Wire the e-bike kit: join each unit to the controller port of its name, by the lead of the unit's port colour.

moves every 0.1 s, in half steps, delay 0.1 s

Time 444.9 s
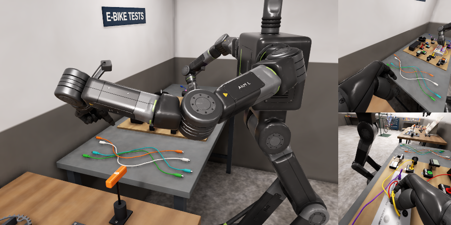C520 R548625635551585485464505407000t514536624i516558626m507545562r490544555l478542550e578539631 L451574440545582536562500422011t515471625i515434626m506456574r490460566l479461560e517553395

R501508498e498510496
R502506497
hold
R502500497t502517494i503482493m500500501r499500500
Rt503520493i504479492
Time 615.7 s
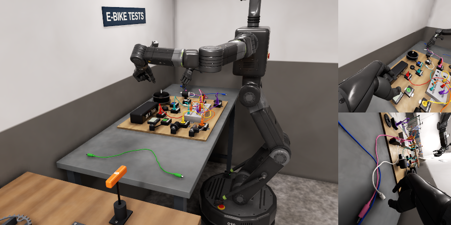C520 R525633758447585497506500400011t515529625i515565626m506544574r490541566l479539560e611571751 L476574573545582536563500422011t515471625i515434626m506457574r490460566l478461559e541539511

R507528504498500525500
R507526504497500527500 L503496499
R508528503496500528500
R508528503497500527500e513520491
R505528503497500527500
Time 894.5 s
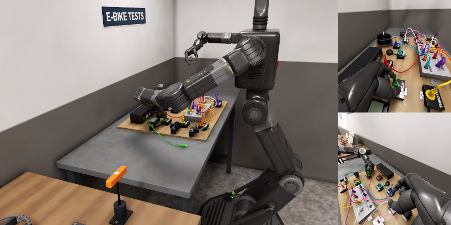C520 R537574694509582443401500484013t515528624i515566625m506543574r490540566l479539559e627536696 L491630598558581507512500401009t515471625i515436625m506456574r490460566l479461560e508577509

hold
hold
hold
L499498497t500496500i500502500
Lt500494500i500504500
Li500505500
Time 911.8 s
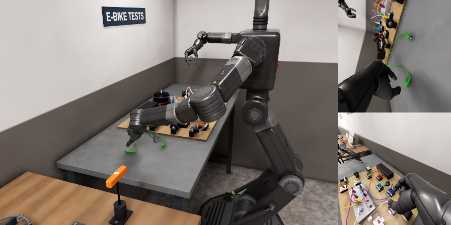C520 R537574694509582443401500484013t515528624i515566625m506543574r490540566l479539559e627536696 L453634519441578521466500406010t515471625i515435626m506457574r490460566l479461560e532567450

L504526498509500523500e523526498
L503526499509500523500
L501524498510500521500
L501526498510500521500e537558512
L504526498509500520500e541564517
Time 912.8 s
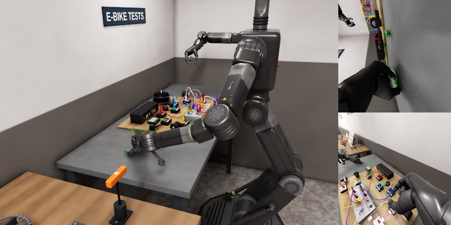C520 R537574693509582443401499484013t515528624i515566625m506543574r490540566l479539559e627536696 L453644518424558529466502406010t514471625i515435626m506457574r490460566l479461560e543583454

hold
Lt501494500i500506500
hold
L500498500i501506500e505506503
Lt501494500i501507500
Lt501497500i501504500
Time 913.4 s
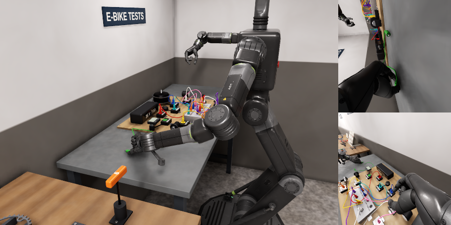C520 R537574694509582443401499484013t515528624i515566625m506543574r490540566l479539559e627536696 L453644518424558529466503406002t514466625i516440626m506456574r490460566l479461560e544583454

Lt502489496i502513495m500500499r500500499l500500499
Lt503480491i504521490m500500497r500500497l501500497
Lt502485495i503515494
Lt502484495i502515494m500500497r500500497l501499497
Lt502482493i502518492m500500497r500500497l500500498
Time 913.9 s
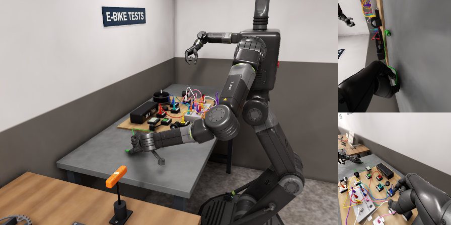C520 R537574694509582443401499484013t515528624i515566625m506543574r490540566l479539559e627536696 L453644518424558529466503406000t515464624i517442626m506456571r490460563l479460557e544584454

Lt502483494i502517494m500500497r500500497l500500498
Lt502486495i502514495m500500497r500500497l500500498e505508503
Lt502484494i502517493m500500497r500500497l500499498
Lt502486495i502516494m500500497l500499498
Lt502487496i502514495m500500497r500499497l500499498
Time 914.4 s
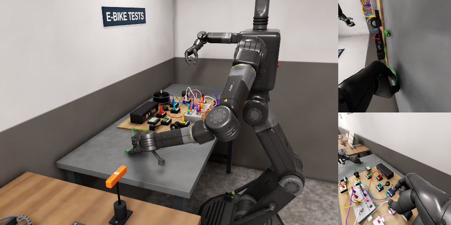C520 R537574693509582443401500484013t515528624i515566625m506543574r490540566l479539559e627536696 L453644518424558529466503406000t514465624i516442626m506456566r490460559l479459553e544585454

Lm500500497l500499498
Lm500499498
Lt503486495m500499498r499499499
hold
L498496499
L498484499499500497500r500498499
L498464499497498493500
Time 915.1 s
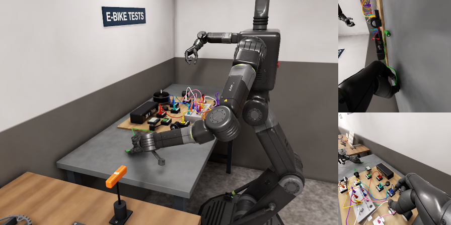C520 R537574693509582443401499484013t515528624i515566625m506543574r490540566l479539559e627536696 L453644518424558529466503406001t515465624i516442626m506455563r490458556l478458551e544584454

L500440500496498488500
L504422505494498484500
L512410515492498476500e464406463
L526406526489498469500
L538408534488496464500
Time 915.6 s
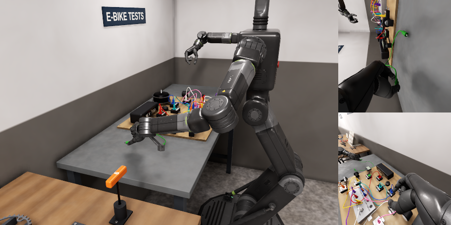C520 R537574693509582443401500484013t515528624i515566625m506543574r490540566l479539559e627536696 L455628520432569525468502405001t515465624i516442626m506455563r490457556l478458551e537566446

L547416542487496461500
L551424547488494459500
L555432552488494459500
L559440560489494457500
L562452566489494457500
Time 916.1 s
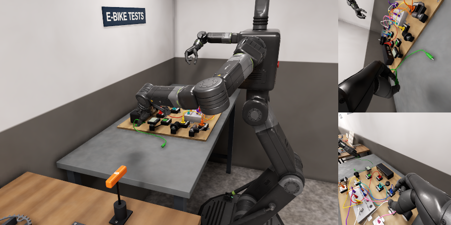C520 R537574693509582443401500484013t515528624i515566625m506543574r490540566l479539559e627536696 L467610530457589514472501404001t515464624i516442626m506455563r490457556l478458551e531557447

L563462572488494456500
L564474574489494457500
L564482574489496457500
L564488574491496459500
L562492578491494459500e455522566
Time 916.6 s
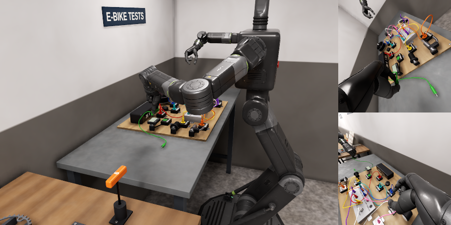C520 R537574694509582443401500484013t515528624i515566625m506543574r490540566l479539559e627536696 L484604547490599503476501403001t515464624i516442626m506455563r490457556l478458551e520562460

L558496580492494461500e457520570
L553502584492494461500e459524578
L545506589493496460500e461528587
L538512593493496460500
L528514594493494462500
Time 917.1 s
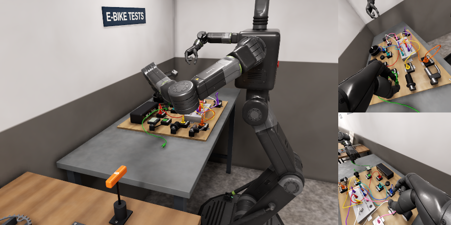C520 R537574694509582443401500484013t515528624i515566625m506543574r490540566l479539559e627536696 L498604568524597496481501402001t515464624i516442626m506455563r490457556l478458551e510568479

L519520596494494465500
L508522595494494468500
L486526591496494473500
L463530583497494479500t501486496
L441534569499494490500t501485495i503516494
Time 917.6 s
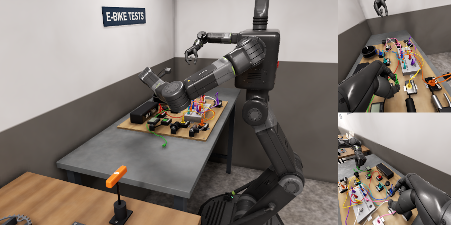C520 R537574694509582443401500484013t515528624i515566625m506543574r490540566l479539559e627536696 L500609591549587493485500401001t515464624i516442626m506455563r490457556l478458551e506574506

L430536553499494497500t502482493i504519492
L441546533t503479492i504521491
L458554518t503476490i503524489
L477552506501498503500t505474489i502527487
L490538501t507472487i504529485
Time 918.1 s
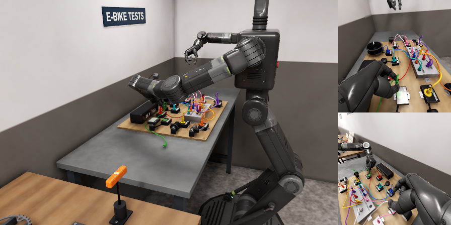C520 R537574694509582443401500484013t515528624i515566625m506543574r490540566l479539559e627536696 L487621602553585493488500401000t512463624i517443626m506455562r490457556l478458551e506573524

L497518498t507474489i504526487
Lt506482493i503518492l500499499
L499498497t506487496i502513495
hold
hold
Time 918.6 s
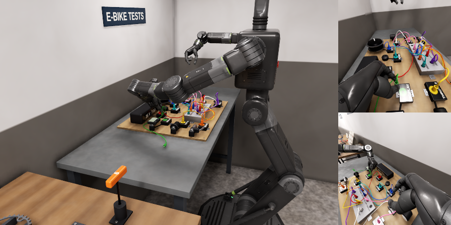C520 R537574694509582443401500484013t515528624i515566625m506543574r490540566l479539559e627536696 L486624602552585494489500401001t515464624i516442625m506455562r490457556l478458550e507574525

Lt502486495
hold
hold
hold
L508504488503500495500
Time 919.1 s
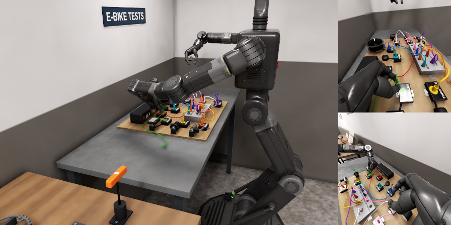C520 R537574694509582443401500484013t515528624i515566625m506543574r490540566l479539559e627536696 L486624602552585494489500401001t516465624i516442625m506455562r490457556l478458550e507574525

L515510481507500493500
L518514476508500491500
L517512478507500493500
L511514483
L505516492
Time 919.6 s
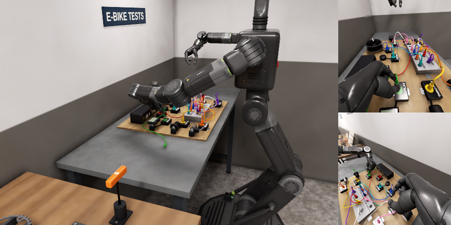C520 R537574694509582443401500484013t515528624i515566625m506543574r490540566l479539559e627536696 L490627598557582498489505401001t516465624i516442625m506455562r490457556l478458550e509578520

L501514498501500498500
L503510499
L501506498
L502506497t500486495l500501501
L499504497
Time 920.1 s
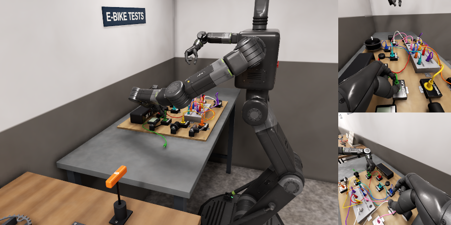C520 R537574694509582443401500484013t515528624i515566625m506543574r490540566l479539559e627536696 L490630598558582498489506401001t516464624i516442625m506455562r490457556l478458550e509579521

Lt500485495i503516494
Lt500482494i503519493l501500500
Lt501479492i504521491
Lt501476490i504524489
Lt502473488i505527487
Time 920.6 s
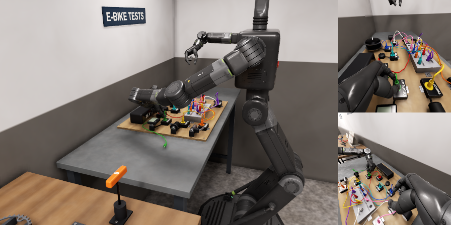C520 R537574694509582443401500484013t515528624i515566625m506543574r490540566l479539559e627536696 L490630598558582498489506401000t516464624i516442625m506455562r490457556l478458551e509579522

Lt502471486i505529485
Lt502471487
L504504498t504467484i506534481
L503506495t504466483i506535480
L504510493
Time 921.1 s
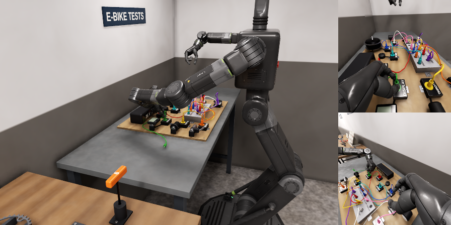C520 R537574694509582443401500484013t515528624i515566625m506543574r490540566l479539559e627536696 L490630598558582498489506401000t515463624i516443625m506455562r490457556l478458551e509579522

L503514492t504466482
L503516492
L504518491e499500497
L505518492t504467483
hold
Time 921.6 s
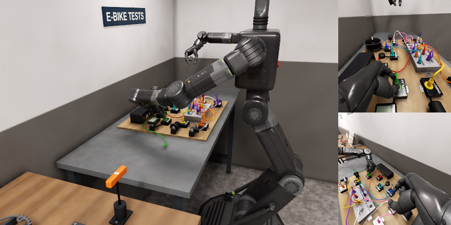C520 R537574694509582443401499484013t515528624i515566625m506543574r490540566l479539559e627536696 L490631598558582499489506401000t516462623i517442626m506455562r490457556l478458551e509578521

hold
hold
L504520491
L504524491
hold
L504522491
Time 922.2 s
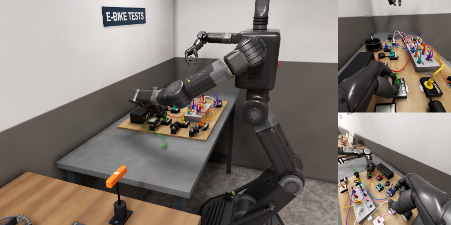C520 R537574694509582443401499484013t515528624i515566625m506543574r490540566l479539559e627536696 L490632598558582499489507401000t516462623i517442626m506455562r490457556l478458551e509578521

hold
hold
L503516492
L503510495
L502506497
L503502499
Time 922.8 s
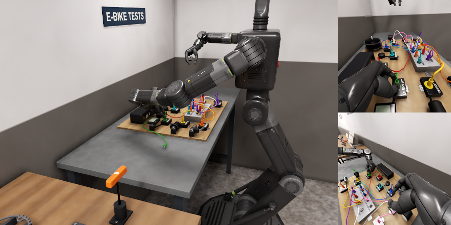C520 R537574694509582443401499484013t515528624i515566625m506543574r490540566l479539559e627536696 L490632598558582499489506401000t516463623i517442626m506455562r490457556l478458551e509578521

L504500498
hold
hold
L502502497
hold
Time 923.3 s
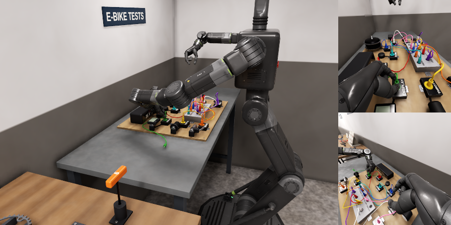C520 R537574694509582443401500484013t515528624i515566625m506543574r490540566l479539559e627536696 L490631598558582498489506401000t516463623i516442626m506455562r490457556l478458551e509578521

hold
L501498498
hold
hold
hold
Lt504471486i505531484
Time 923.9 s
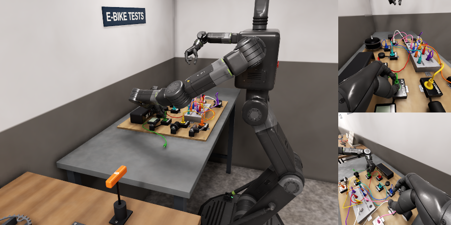C520 R537574694509582443401500484013t515528624i515566625m506543574r490540566l479539559e627536696 L490631598557582498489505401000t515463623i516442626m506455562r490457556l478458551e509578521

L502500497t502487496i502514495
L502502497t500501500i500499500
Lt500501500
Lt500502500i500499500
Lt500502500i500499500
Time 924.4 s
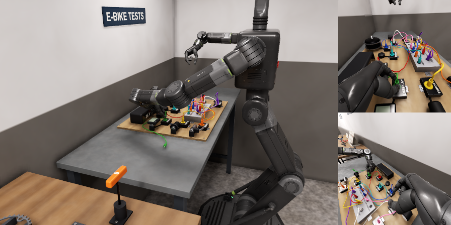C520 R537574694509582443401500484013t515528624i515566625m506543574r490540566l479539559e627536696 L490632598558582498489505401003t516465624i516439626m506455562r490457556l478458551e509578521

Lt500504500i500496500m500500501
Lt500506500i499495499m500500502r500501502l500501501
Lt500504500i499497499m500501507r500502506l501502505
Lm500501505r500502504l500502504
L501498498m500501507r500502506l500500504
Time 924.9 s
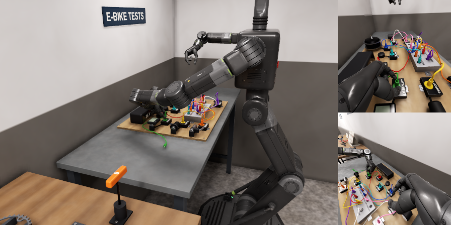C520 R537574694509582443401500484013t515528624i515566625m506543574r490540566l479539559e627536696 L490632598558582498489505401010t515471624i516435625m507456568r490459560l478460555e509579521

Lm500500505r500501505l500501504
Lm500500505r500501505l501501504
Lr500500502
Lr500500501
L498490496500494504500
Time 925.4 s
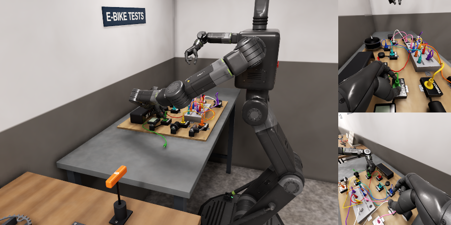C520 R537574694509582443401500484013t515528624i515566625m506543574r490540566l479539559e627536696 L490632598558582498489505401010t516471624i516435625m507457574r490460566l479461559e509579521

L493480496499486509500
L490470494499476516500
L491464496499470521500
L493462496496464524500
L499464497495460526500
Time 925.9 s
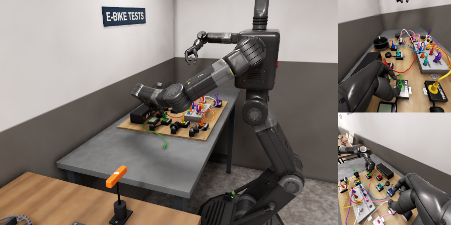C520 R537574694509582443401500484013t515528624i515566625m506543574r490540566l479539559e627536696 L487626598545589507508503400010t516471624i516435625m507457574r490460566l479461559e509579507

L504468498493456526500
L510472499490456527500
L512474500488456526500
L514476500488456526500
L513478501488458523500
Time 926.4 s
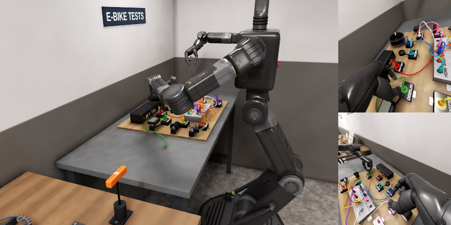C520 R537574694509582443401500484013t515528624i515566625m506543574r490540566l479539559e627536696 L488620598521597511543501410010t516471624i516435625m507457574r490460566l479461559e508575495

L512482500487464520500
L509484501487470516500
L506488499491476511500
L503492499494484506500
L501496498
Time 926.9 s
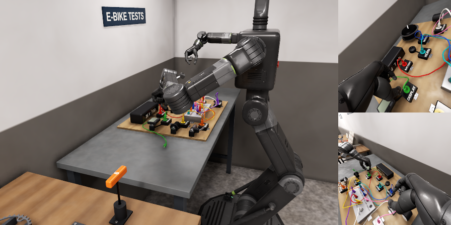C520 R537574694509582443401500484013t515528624i515566625m506543574r490540566l479539559e627536696 L489617599507600506563500422010t516471624i516435625m507457574r490460566l479461559e508576497

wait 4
L502498497
hold
hold
hold
Lt499501501i499499501
Lt499508502i500491502m499500508
Lt499521503i500477502m498491529
Lt500533500i506467499m497465546
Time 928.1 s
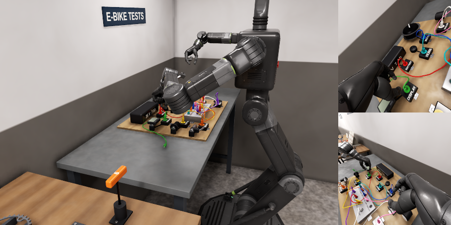C520 R537574694509582443401500484013t515528624i515566625m506543574r490540566l479539559e627536696 L490617598507600505563500422017t515475625i515429627m506457579r490460566l479461559e508576498

Lt501532497i506471497m499443540
Lt501521496i507482497m502449521
Lm503469504
Lt500504499
hold
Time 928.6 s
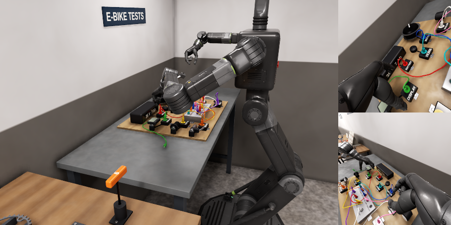C520 R537574694509582443401500484013t515528624i515566625m506543574r490540566l479539559e627536696 L490617598507600505563500422096t515511623i523394624m506396626r490460566l479461559e508576498

hold
Lt500491501i500504501m500504500
Lt500488501i500510501m500510500
Lt500488501i500514501m500512500
Lt500488500i501512500m500512500
Lt500487500i501511500m500512500
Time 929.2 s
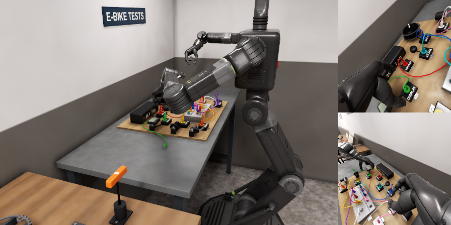C520 R537574694509582443401500484013t515528624i515566625m506543574r490540566l479539559e627536696 L490617598507600505563500422079t515500624i523407626m506405625r490460566l479461559e508576498

Lt500487500i500511500m500512500
Lt500487500i500511500m500512500
Lt500489500i500511500m500512500
Lt500491500i500512500m500512500
Lt500491500i500511500m500511500
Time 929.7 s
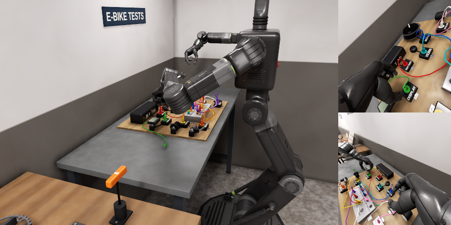C520 R537574694509582443401500484013t515528624i515566625m506543574r490540566l479539559e627536696 L490617598507600505563500422041t515481624i524424626m506424625r490460566l479461559e508576498

Lt500495499i499504499m500504499
Lt500501500i500502500m500501500
Lt500498500i500501500m500502500
Lt501489498i500506499m500506499r500500499l500500499
Lt500499500i500501500m500501500r500500501l500500501
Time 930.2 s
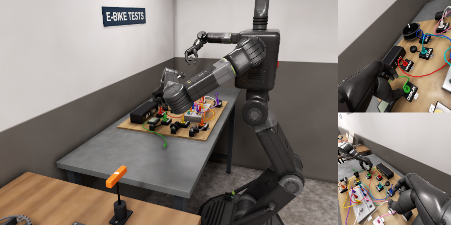C520 R537574694509582443401500484013t515528624i515566625m506543574r490540566l479539559e627536696 L490617598507600505563500422027t515475624i524432625m506432625r490460566l479461559e508576498

Lt500501500m500499500l500500501
Lt499504501m500498501r500500501
hold
L502498497499498502500
L502502497499490502500
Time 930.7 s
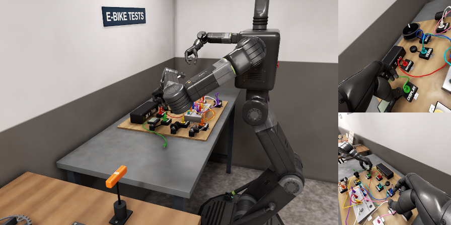C520 R537574694509582443401500484013t515528624i515566625m506543574r490540566l479539559e627536696 L490617598507600505563500423025t515473624i524433625m506433626r490460567l478461560e508576498

L505504496498482503500
L505506496498476503500
L507506497497474505500e504510517
L506508499497472505500
L506510499497472505500
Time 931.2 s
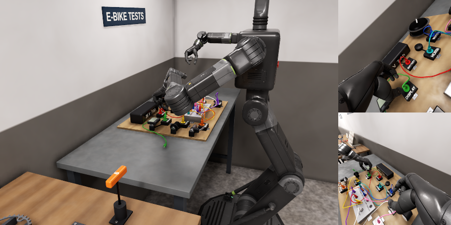C520 R537574694509582443401500484013t515528624i515566625m506543574r490540566l479539559e627536696 L490619598503600504577500436025t515473624i524433625m506433626r490460567l478461560e509578501

L507512497495470504500
L507514497496470502500
L507516497496472502500
L505520496496476502500
L505524496496482502500
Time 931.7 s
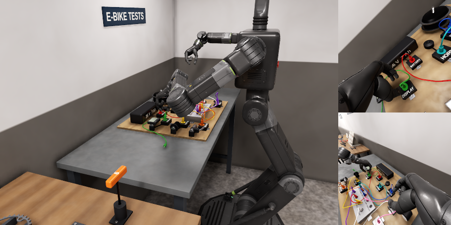C520 R537574694509582443401500484013t515528624i515566625m506543574r490540566l479539559e627536696 L491623598500600501590500456025t515473624i524433625m506433626r490460567l478461560e512583507

L504526498497488501500
L501528498
L501526498
L502520497
L502512497
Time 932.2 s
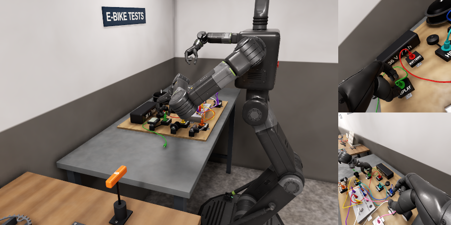C520 R537574694509582443401500484013t515528624i515566625m506543574r490540566l479539559e627536696 L492629598500600500592500460025t515473624i524433625m506433626r490460567l478461560e514586508

hold
hold
hold
L501498498
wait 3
Lt500495500i500505500m500505500
L499498497m500506500
Lt500495500i500506500m500506500
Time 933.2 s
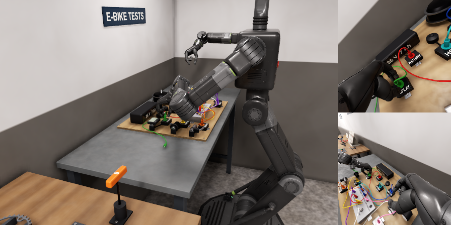C520 R537574694509582443401500484013t515528624i515566625m506543574r490540566l479539559e627536696 L492630598500600500592500460018t515470624i524436626m506437626r490460567l478461560e514586508

Lt500496500i500506500m500506500
Lt500496500i500505500m500506500
Lt500496500i500506500m500506500
Lt500496500i500506500m500506500
Lt500497499i499503499m500503499
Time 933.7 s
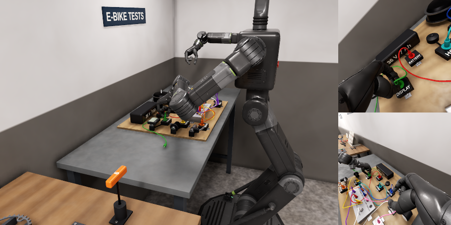C520 R537574694509582443401500484013t515528624i515566625m506543574r490540566l479539559e627536696 L492630598500600500592500460006t515466625i524444626m506445626r490460567l478461560e514586508

Lt502481493i498509496m499509495r500500498l501499498
Lt504466483i496515492m499515490r500500497
Lt506461478i496520490m498518488r500500497l501500497
Lt506466480i495523488m501511493r500500497l501500497
Lt506474487i496525489m501507496r500500497
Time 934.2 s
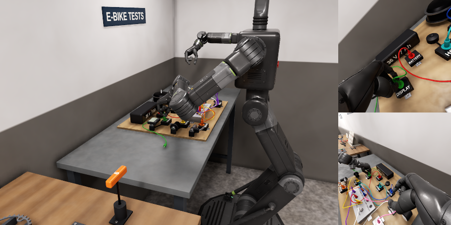C520 R537574694509582443401500484013t515528624i515566625m506543574r490540566l479539559e627536696 L492630598500600500592500460000t515457622i523439626m505455620r490460563l479461557e514586508

Li496528487m500508496r500500497l500500498
Lt503478490i495519493m500505498r500500497l500500498
Ll500500498
Lt503474487i494521492m500505498r500499497l500499498
L502500497t504472484i493523490m500507496l500499498
